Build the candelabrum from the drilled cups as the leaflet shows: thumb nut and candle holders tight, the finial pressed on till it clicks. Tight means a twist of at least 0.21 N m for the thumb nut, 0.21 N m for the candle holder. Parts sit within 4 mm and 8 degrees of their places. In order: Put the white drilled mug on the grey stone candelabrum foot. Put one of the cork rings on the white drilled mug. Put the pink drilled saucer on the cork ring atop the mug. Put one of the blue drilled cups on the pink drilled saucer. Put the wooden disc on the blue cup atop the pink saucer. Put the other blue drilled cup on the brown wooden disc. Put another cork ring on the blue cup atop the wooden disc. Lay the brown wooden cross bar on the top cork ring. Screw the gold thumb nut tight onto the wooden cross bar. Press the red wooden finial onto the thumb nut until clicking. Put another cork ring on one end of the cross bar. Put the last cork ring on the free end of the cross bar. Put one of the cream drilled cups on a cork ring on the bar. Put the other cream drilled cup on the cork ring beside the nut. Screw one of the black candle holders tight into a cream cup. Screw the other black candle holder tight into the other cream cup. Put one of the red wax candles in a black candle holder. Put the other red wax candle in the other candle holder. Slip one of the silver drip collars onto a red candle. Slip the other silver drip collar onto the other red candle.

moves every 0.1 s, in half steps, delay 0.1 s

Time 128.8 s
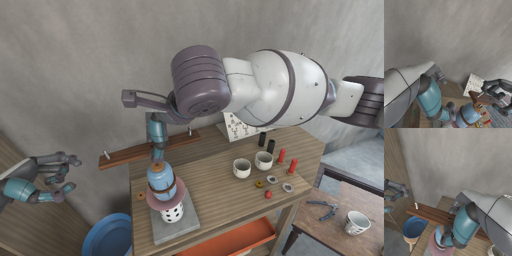C536 R468576334466593488468501595020t524530634i525585635m509556579e601560346 L418582321588537530532500405036t523481642i523403643m508446593e442602195

hold
hold
R501504503
R501510503501502498500
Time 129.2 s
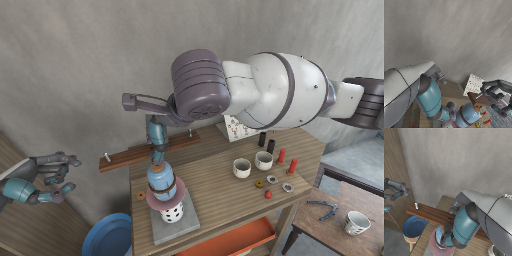C536 R468576333466593488468501595020t524530634i525585635m509556579e601561345 L418582321588537530532500405036t523481642i523403643m508446593e442602195

R499516502
R498516499
R501514498t501507497
R501510498e506500501
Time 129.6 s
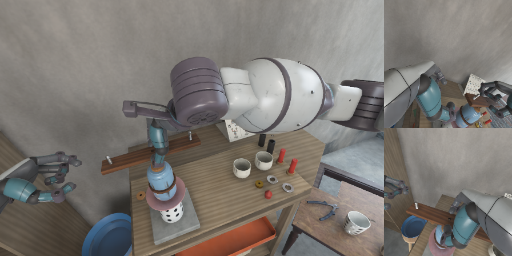C536 R468580334466593488469501595020t524530633i525585635m509556579e601562345 L418582321588537530532500405036t523481642i523403643m508446593e442602195

hold
R500506500
R500506500500500500500
hold
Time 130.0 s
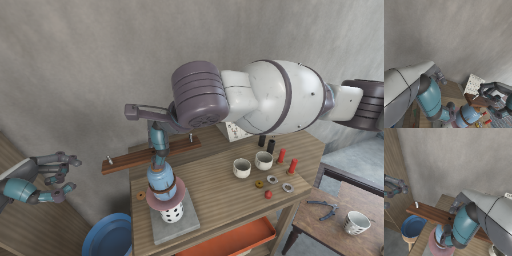C536 R468581334466593488469501595020t525530633i525585635m509556579e602562345 L418582321588537529532500405036t523481642i523403643m508446593e442602195

hold
R500506500
R500516500
R500526500503500499500
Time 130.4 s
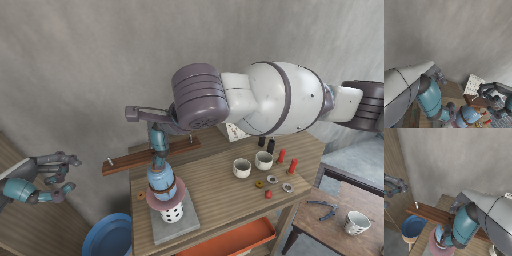C536 R468582334466593489469500595020t525530633i525585635m509556579e602562345 L418582321588537530532500405036t523481642i523403643m508446593e442602195

R500528500
R501528498
R501528498
R501524498501500498500
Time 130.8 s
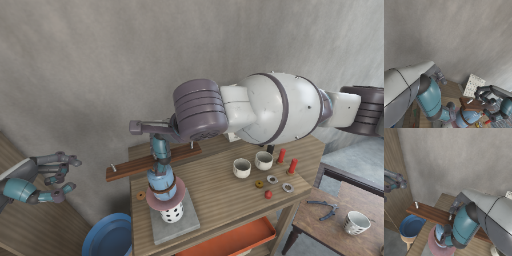C536 R468588334466594490469499595020t525530633i525585635m509556579e603566344 L418582321588537530532500405036t523481642i523403643m508446593e442602195

R500518500
R500506500
hold
hold
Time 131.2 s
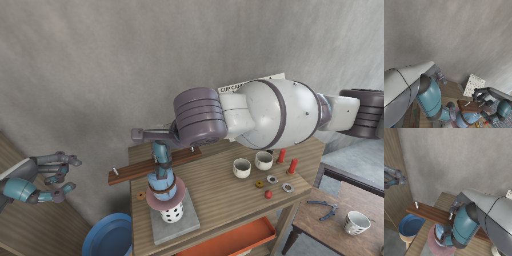C536 R468590334467594490469499595020t525530633i525585635m509556579e603567344 L418582321588537530532500405036t523481642i523403643m508446593e442602195

hold
R500502500t500503499i501495499
Rt499500500i500499500
Rt500499500i500501500
R500500500
R504492502t500499500i500501500e504490505
R508480502t500498500e508484506
R513460505t500494500i499505500m500500501e510476507
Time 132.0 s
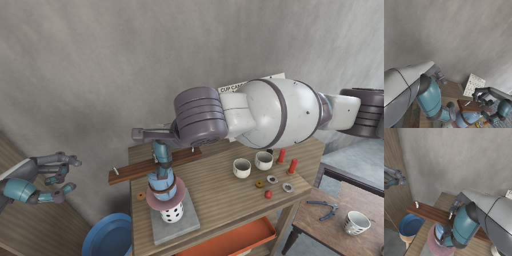C536 R469589334467594490469499595022t525529633i525587636m509556579e603567344 L418582321588537529532500405036t523481642i523403643m508446593e442602195

R519448503t499492503i498507502m500499506e511474508
R518450505t499495503i499506502m500500507
R512466504m500500507
R505484503m500500507
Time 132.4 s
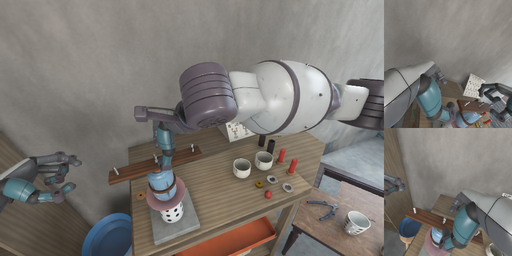C536 R472580335467594490469499595032t524522636i524594638m509555585e605562346 L418582321588537530532500405036t523481642i523403643m508446593e442602195

Rm500499506
Rm500499505
hold
hold
Rt501498504i499504506
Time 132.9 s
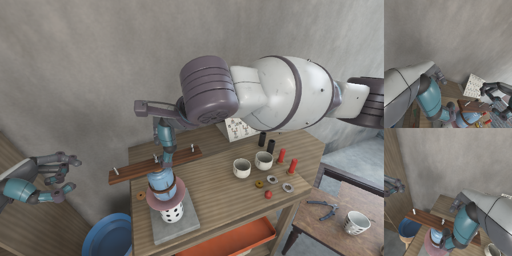C536 R472579335467594490469499595032t524522636i524594638m509554592e605561346 L418582321588537530532500405036t523481642i523403643m508446593e442602195

R500500500t501489513i498515514
Rt500476516i498527515
Rt498469511i499525509m500500501
Rt498476503
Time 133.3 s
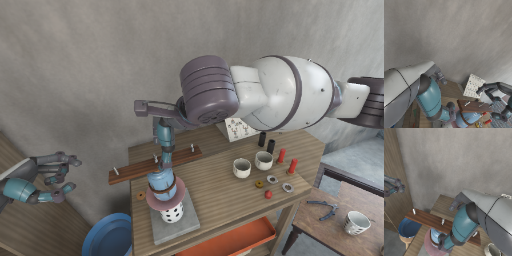C536 R472579335467594490469499595068t524499653i521621654m509554592e605561346 L418582321588537530532500405036t523481642i523403643m508446593e442602195

Ri500508499
Rt499495499
Rt499498500i500503499
hold
